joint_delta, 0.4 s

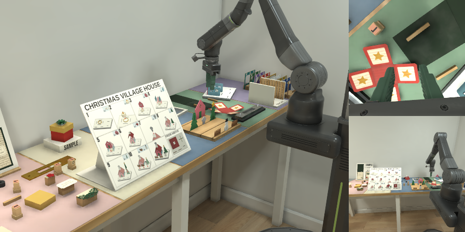R joints -1 45 85 0 50 -58, 576 -59 968, 0 0 -100, 86 -52 1, 37. Torso joints 537. Base. Camera -585 1718 1580, 58 -74 -34, -78 -62 2

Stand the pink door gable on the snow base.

R393452575505476497500 B500500500
